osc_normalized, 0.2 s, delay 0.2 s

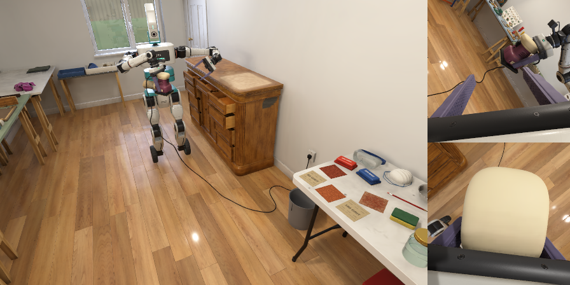R 586 -66 1063, 16 18 -97, 70 -72 -2, 98. L 519 244 1118, 39 -87 -31, -37 -46 81, 100. Base. Camera 2470 -354 1669, -80 29 -52, 36 93 -4

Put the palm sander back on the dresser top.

[0.000, 0.000, 0.000, 0.000, 0.000, 0.000, -0.37, 0.000, 0.000, 0.000, 0.000, 0.000, 0.000, -0.56, 0.085, 0.001, 0.133]
